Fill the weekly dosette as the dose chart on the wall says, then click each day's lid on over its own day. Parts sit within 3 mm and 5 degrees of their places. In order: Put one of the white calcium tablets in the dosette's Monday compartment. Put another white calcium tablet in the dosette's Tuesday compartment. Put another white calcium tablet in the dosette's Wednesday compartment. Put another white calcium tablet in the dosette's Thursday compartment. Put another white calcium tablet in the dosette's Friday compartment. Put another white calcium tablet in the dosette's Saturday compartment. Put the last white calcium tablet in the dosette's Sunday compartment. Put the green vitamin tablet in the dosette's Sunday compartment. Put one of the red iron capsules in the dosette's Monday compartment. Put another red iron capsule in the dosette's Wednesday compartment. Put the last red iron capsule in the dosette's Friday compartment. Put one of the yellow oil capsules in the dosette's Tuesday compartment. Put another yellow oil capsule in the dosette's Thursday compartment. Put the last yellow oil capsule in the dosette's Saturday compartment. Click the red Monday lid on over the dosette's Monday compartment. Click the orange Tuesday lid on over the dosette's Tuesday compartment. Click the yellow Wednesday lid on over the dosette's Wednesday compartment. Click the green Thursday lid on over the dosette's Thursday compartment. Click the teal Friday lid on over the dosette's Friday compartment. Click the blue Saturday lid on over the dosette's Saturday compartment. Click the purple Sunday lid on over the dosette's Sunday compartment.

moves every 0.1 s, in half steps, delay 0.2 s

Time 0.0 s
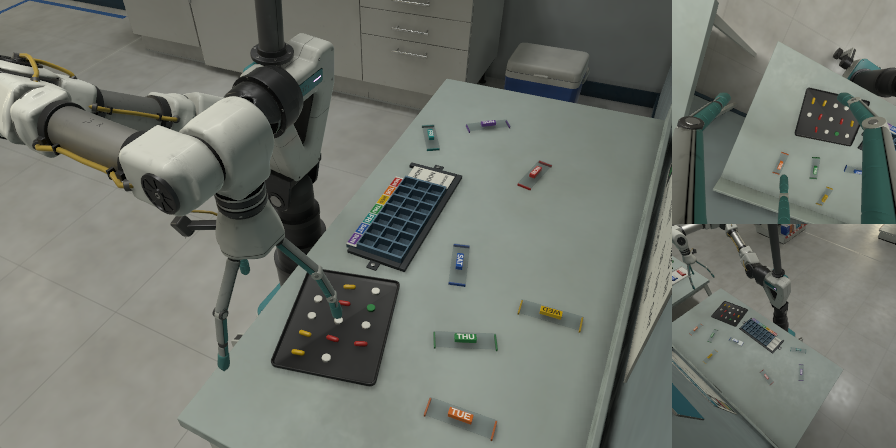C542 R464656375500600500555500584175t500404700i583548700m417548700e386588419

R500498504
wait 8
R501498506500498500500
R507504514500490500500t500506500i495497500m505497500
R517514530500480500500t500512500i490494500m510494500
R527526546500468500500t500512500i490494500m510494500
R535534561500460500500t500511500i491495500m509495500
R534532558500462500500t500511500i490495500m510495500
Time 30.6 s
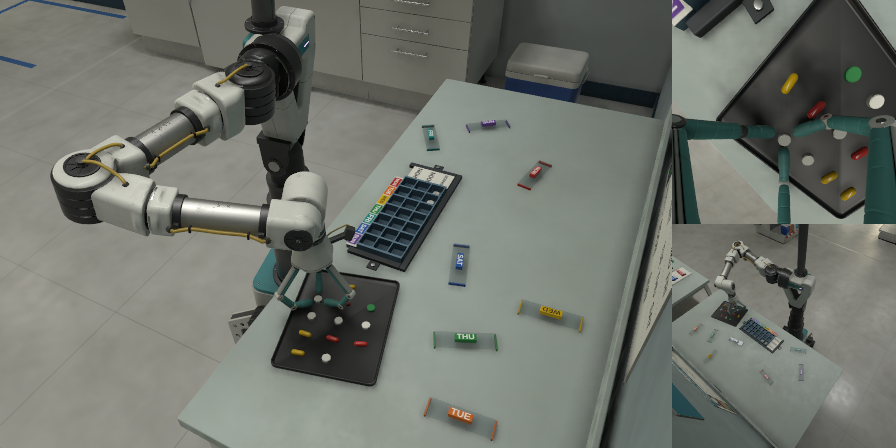C542 R475727435500600500496500400025t500482666i516509667m484510667e388638434

Rt500503501i496498500m504498500
Rt500503501i496498500m504498500
Rt500499501i499500500m500499500
Rt500501500i498499499m502499499
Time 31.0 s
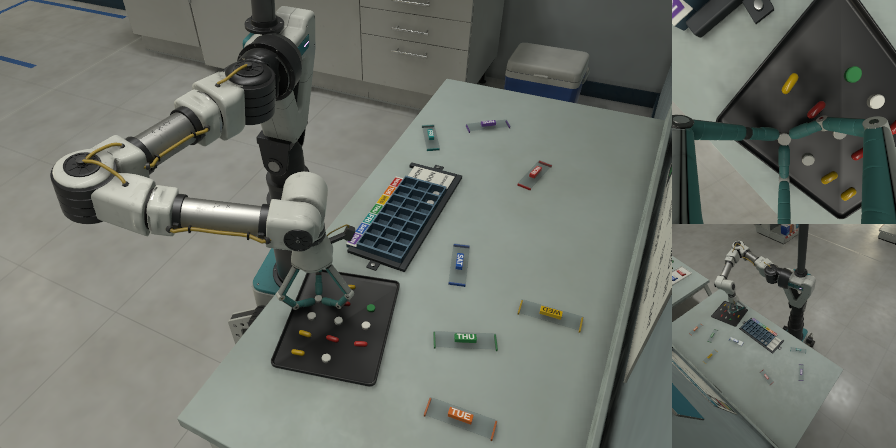C542 R475727435500600500496500400014t500487666i512507667m488507667e388638434

R500500500
R499490502t500501500
R502478504
R515462517500504500500e509508494
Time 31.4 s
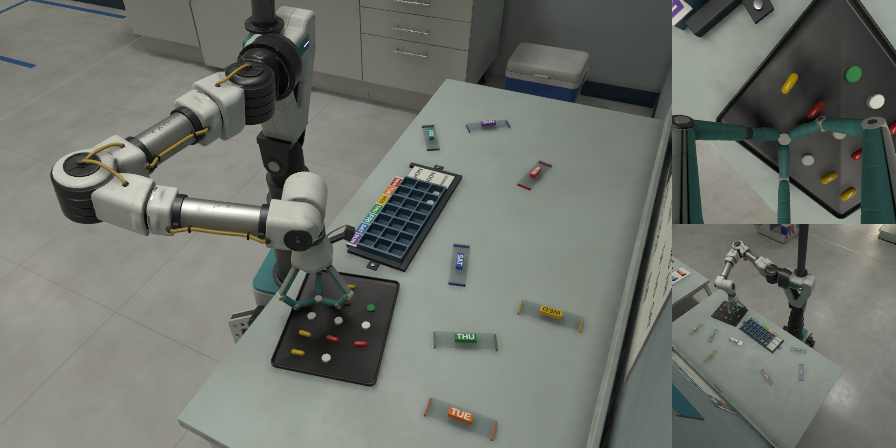C542 R475727435500600500496500400014t500487666i512507667m488507667e388638434

R532448535500508500500e529512481
R553438558500512500500
R572434577499516502500
R583446589499518502500
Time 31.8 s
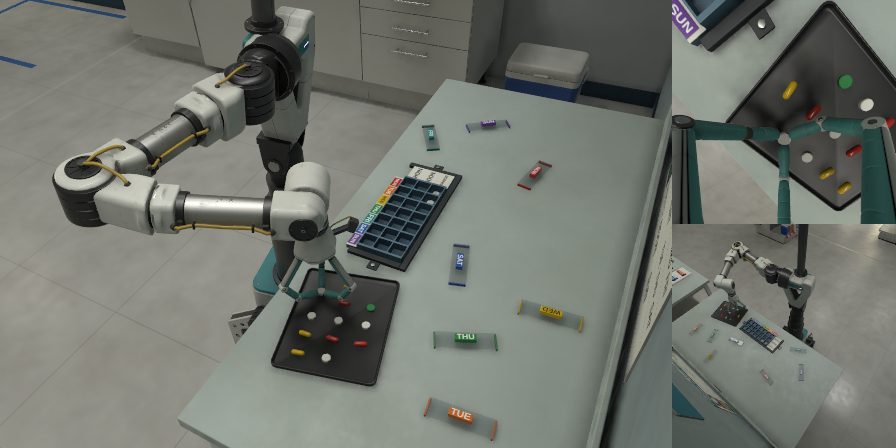C542 R478722437500600500494500400014t500487667i512507667m488507667e389639433

R589464595500520500500
R590482596500520500500
R590492596500520500500
R590496596500520500500
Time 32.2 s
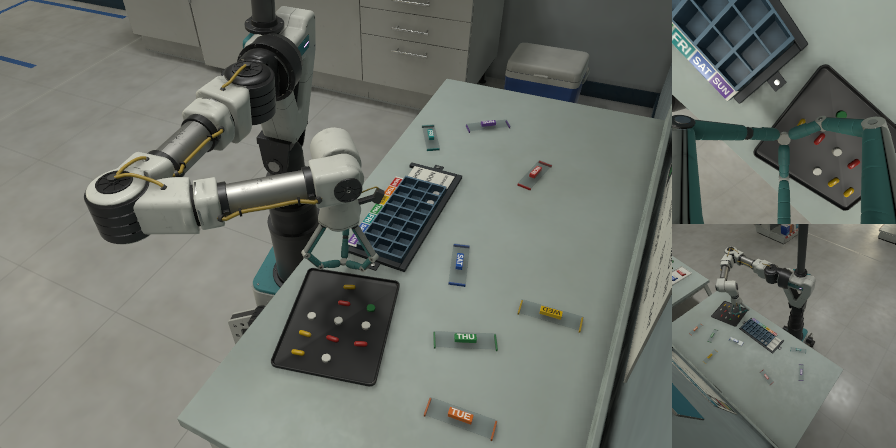C542 R493714452500600500483500402014t500487667i512507667m488507667e410641421

R590498596501520498500e657512470
R590498596501520498500
R590496596501520498500
R589496598501520498500t500501499
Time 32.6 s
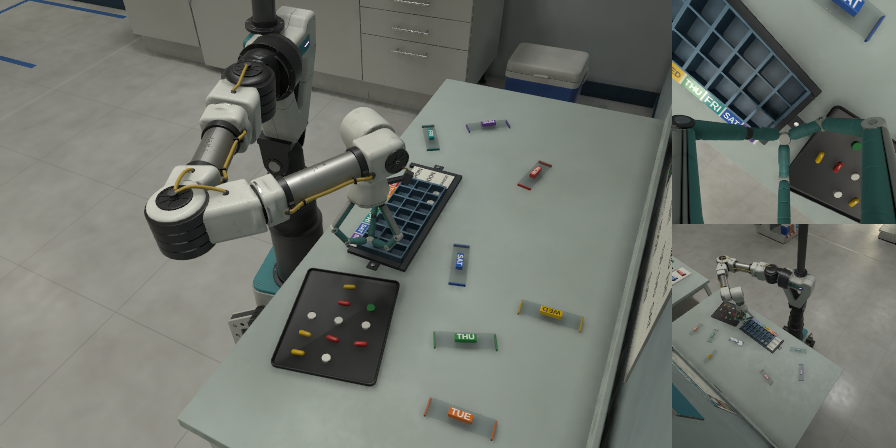C542 R505714464500600500474500404014t500487667i512507667m488507667e429644416

R589498598501520498500
R589498598501518498500
R589498595500518500500e649504532
R583498589500518500500
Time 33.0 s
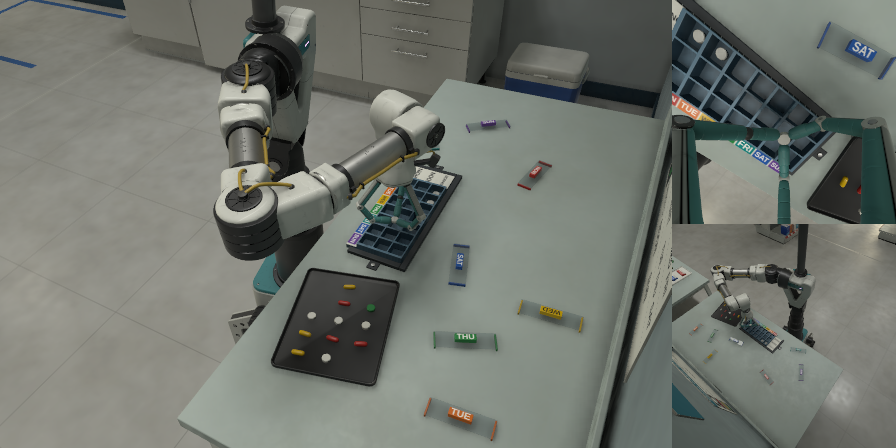C542 R521714481500600500462500407014t500487666i512507667m488507667e462646416

R575498579500518500500
R559504564501516498500
R541512548501512498500
R522520529
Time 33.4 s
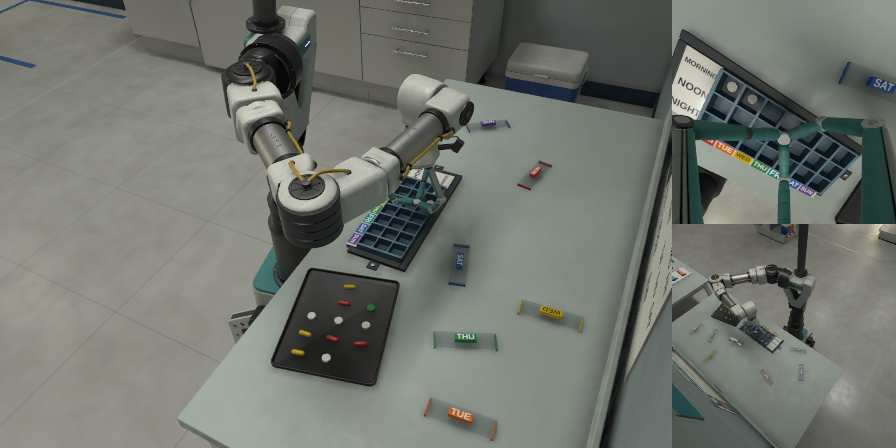C542 R532714492500600500455500411014t500487666i512507667m488507667e479646420

R510522514
R503516507
hold
R500502504498500499500
